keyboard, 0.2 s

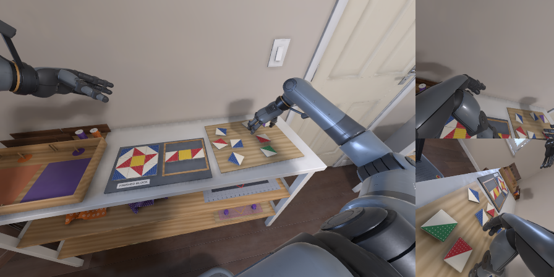R 256 448 559, 5 94 34, -97 13 -22, 84, tips 16 -4 124, 28 96 125, 6 96 124, -13 40 66. L -290 192 399, 77 58 25, 42 -17 -89, 96, tips 17 13 122, 29 -106 124, 6 -107 125, -18 -107 121. Camera 530, 0 68 73, 100 0 0

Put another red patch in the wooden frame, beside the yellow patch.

R> d11 f12 w1
